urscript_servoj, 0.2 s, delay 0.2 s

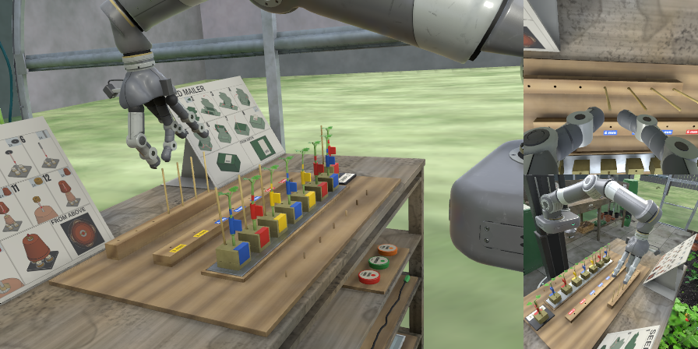R joints -21 62 -43 47 3 98 42, 790 38 169, -1 -8 -100, 17 -98 8, 15, tips 0 -20 176, 30 122 160, 0 18 178, -30 122 159. Torso joints 813. Camera -17 679 381, 62 -74 -26, -78 -62 -8
servoj([-0.3623, 1.0852, -0.7477, 0.8149, 0.0496, 1.7033, 0.7302])
rq_move(231)
set_thumb([0.000, -0.020, 0.176])
set_index([0.030, 0.122, 0.160])
set_middle([0.000, 0.018, 0.178])
set_ring([-0.030, 0.122, 0.159])
set_torso([0.813])

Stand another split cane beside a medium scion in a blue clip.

servoj([-0.3580, 1.0898, -0.7414, 0.8199, 0.0596, 1.6912, 0.7313])
rq_move(230)
set_index([0.030, 0.125, 0.156])
set_ring([-0.030, 0.126, 0.156])
